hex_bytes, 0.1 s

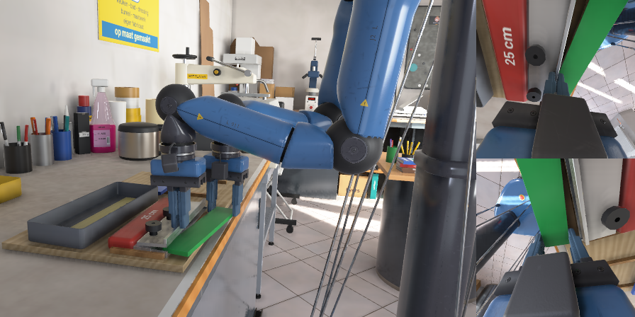R -21 287 845, 0 100 0, -94 0 33, 49. L -102 269 709, 4 100 -1, 98 -4 -19, 6. Camera 323, 1 20 98, 100 -4 0

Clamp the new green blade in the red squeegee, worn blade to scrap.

80F8007FA800800800945800800800800800800FFF
